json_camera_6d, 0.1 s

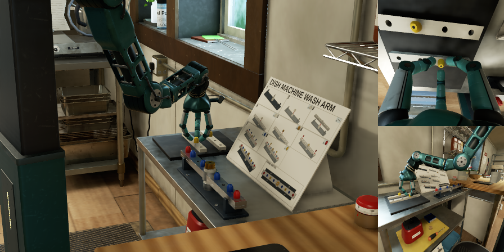R 26 34 1840, -1 96 30, -9 29 -95, 25, tips 0 -21 152, 18 11 153, -18 10 152. Base. Camera 621, 1 -96 -29
{"arm": {"position": [0.026, 0.034, 1.840], "rotation": [0.996, 0.036, -0.086, -0.093, 0.294, -0.951], "gripper": 0.025, "thumb": [0.000, -0.021, 0.152], "index": [0.018, 0.011, 0.153], "middle": [-0.018, 0.010, 0.152]}, "base": [0.000, 0.000, 0.000]}

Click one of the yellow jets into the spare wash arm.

{"arm": {"position": [0.026, 0.040, 1.841], "rotation": [0.996, 0.035, -0.086, -0.093, 0.296, -0.951], "gripper": 0.025, "thumb": [0.000, -0.021, 0.152], "index": [0.018, 0.011, 0.152], "middle": [-0.018, 0.010, 0.152]}, "base": [0.000, 0.000, 0.000]}
